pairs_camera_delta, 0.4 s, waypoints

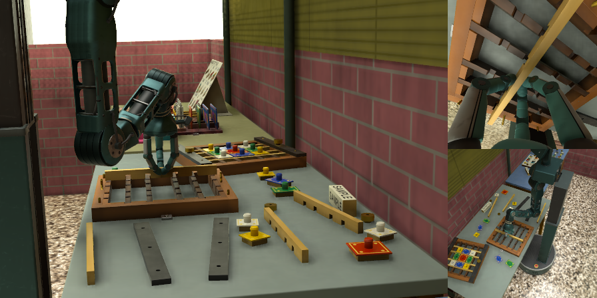R -166 53 1693, 2 98 18, 16 18 -97, 5, tips 0 -21 151, 6 3 152, -5 3 152. Base. Camera 438, -3 -98 -19

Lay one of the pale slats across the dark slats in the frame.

position x=-3 y=+4 z=+0 rotation rx=-0.7 ry=-0.4 rz=+1.9 grip=+13 thumb thumb_x=+0 thumb_y=+22 thumb_z=-11 index index_x=-26 index_y=-16 index_z=-22 middle middle_x=+28 middle_y=-16 middle_z=-24 | base forward=+0 left=+0 turn_left=+0.0
